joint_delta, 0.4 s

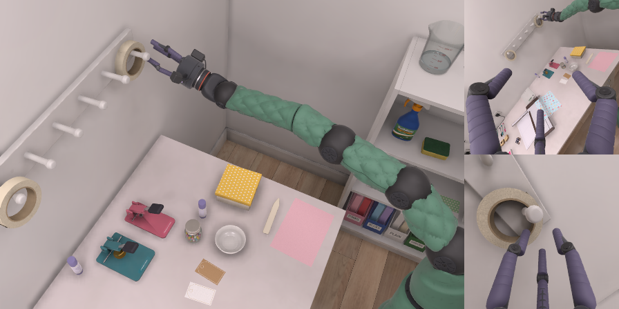R joints 56 42 17 28 -28 -32 107, 564 -941 502, 67 -68 29, -20 20 96, 44. L joints -6 -9 14 100 56 62 77, 458 23 614, 24 -92 -30, -97 -21 -14, 102. Torso joints 206. Camera 697 34 1353, -21 -54 -81, -94 33 3

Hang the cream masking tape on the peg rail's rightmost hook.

R518281677675549373435539
